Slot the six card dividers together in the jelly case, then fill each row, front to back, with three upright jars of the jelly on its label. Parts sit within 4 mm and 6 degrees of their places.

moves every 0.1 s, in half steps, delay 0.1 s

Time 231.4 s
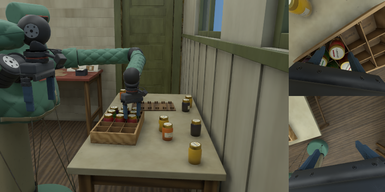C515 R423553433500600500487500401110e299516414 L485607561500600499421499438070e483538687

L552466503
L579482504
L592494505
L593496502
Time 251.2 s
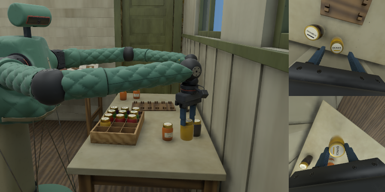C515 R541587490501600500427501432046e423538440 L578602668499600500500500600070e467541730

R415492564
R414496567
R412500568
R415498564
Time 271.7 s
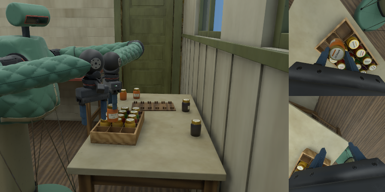C515 R456579464500600501427500432070e345541407 L458587533500600500453500588046e484525656

L443498499
L463496501
L484496503
L495496502
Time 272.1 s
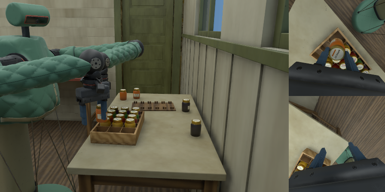C515 R456579464500600501427500432070e345541407 L450587533499600500453500588046e483525654

hold
hold
L497506503
L497522503
L499540503
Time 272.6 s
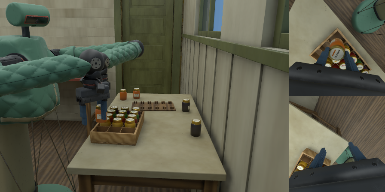C515 R456579464500600501427500432070e345541407 L450589533499600500453500588046e484527654

L499554503
L499558503
L498556501
L497550503
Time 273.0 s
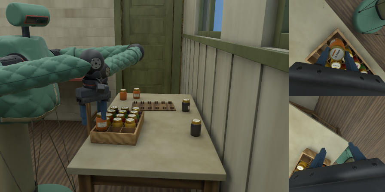C515 R456579464500600501427500432070e345541407 L450601533499600500453500588046e484534653

L497538503
L497526503
L498516501497500499510
L498506501497500499509
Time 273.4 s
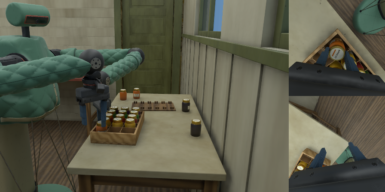C515 R456579464500600501427500432070e345541407 L450610533499600500453500588046e485539653

L499498503500500500500
L499496503
hold
hold
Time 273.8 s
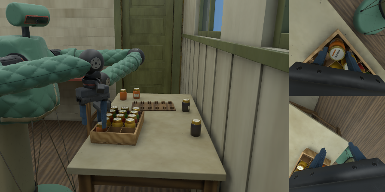C515 R456579464500600501427500432070e345541407 L450610533499600499453500588055e485539653

hold
L499482503e499490492
L497468503
L498456510
L499458522500500500515
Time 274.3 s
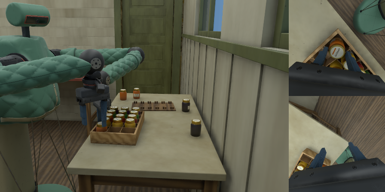C515 R456579464500600501427500432070e345541407 L450606533499600499453500588055e484535654

L501472552
L503490580
L505496601
L506496611
